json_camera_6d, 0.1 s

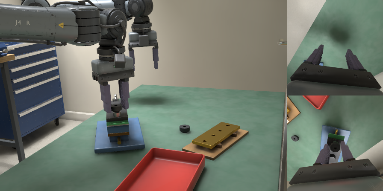R -71 26 832, 6 95 30, -88 19 -44, 38. L 3 -106 1155, 6 95 29, 99 -9 9, 72. Base. Camera 1237, -6 -95 -29
{"right": {"position": [-0.071, 0.026, 0.832], "rotation": [0.472, 0.235, -0.850, -0.880, 0.189, -0.436], "gripper": 0.038}, "left": {"position": [0.003, -0.106, 1.155], "rotation": [-0.110, -0.286, 0.952, 0.992, -0.094, 0.086], "gripper": 0.072}, "base": [0.000, 0.000, 0.000]}

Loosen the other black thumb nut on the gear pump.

{"right": {"position": [-0.071, 0.026, 0.832], "rotation": [0.025, 0.295, -0.955, -0.998, 0.066, -0.006], "gripper": 0.038}, "left": {"position": [0.003, -0.106, 1.155], "rotation": [-0.110, -0.286, 0.952, 0.992, -0.094, 0.086], "gripper": 0.072}, "base": [0.000, 0.000, 0.000]}
